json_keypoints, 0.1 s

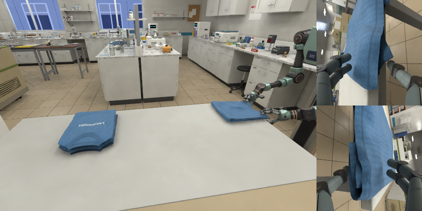R 527 -86 801, 79 51 -35, 41 0 91, 70, tips 0 -44 145, 12 43 147, -12 42 146. L 527 105 802, 80 -49 -35, -40 0 -92, 70, tips 0 44 146, 12 -43 147, -12 -43 147. Base. Camera 1391 914 1412, -12 -87 -48, -99 14 -1
{"right": {"points": [432.6, -146.9, 842.8, 509.0, -85.9, 760.1, 545.4, -86.2, 842.1], "thumb": [0.0, -44.1, 145.4], "index": [11.5, 42.8, 146.6], "middle": [-11.5, 42.4, 146.4]}, "left": {"points": [431.7, 163.4, 843.9, 509.4, 104.9, 760.6, 545.4, 104.5, 842.5], "thumb": [0.0, 43.7, 145.6], "index": [11.5, -42.9, 146.8], "middle": [-11.5, -42.9, 146.9]}, "base": [0.0, 0.0, 0.000]}

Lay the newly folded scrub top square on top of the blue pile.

{"right": {"points": [437.1, -150.4, 841.3, 512.2, -85.2, 761.0, 547.4, -85.8, 841.7], "thumb": [0.0, -42.1, 145.4], "index": [11.5, 41.9, 146.6], "middle": [-11.5, 41.4, 146.4]}, "left": {"points": [434.4, 166.4, 842.6, 511.1, 105.8, 760.2, 546.8, 105.5, 841.2], "thumb": [0.0, 42.7, 145.6], "index": [11.5, -41.9, 146.8], "middle": [-11.5, -41.9, 146.9]}}
